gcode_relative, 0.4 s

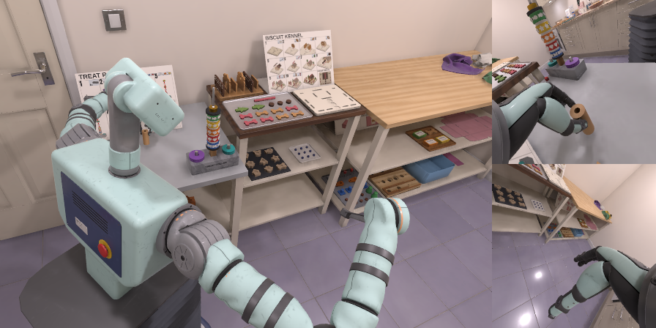R 430 -498 268, 0 0 -100, 100 0 0, 81, tips 13 -10 103, 18 89 104, 3 90 105. L 459 493 85, -32 -19 -93, -49 87 0, 11, tips 13 -22 104, 13 -56 105, 5 -37 56. Base. Camera -212 -526 942, 62 43 -65, 62 -78 8

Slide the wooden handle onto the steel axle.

T2 G91 G1 X16.0 Y-31.6 Z61.3 A-0.2 B-0.1 C2.6 S0.0
T2 M100 (middle) 0.1 -1.1 -2.9
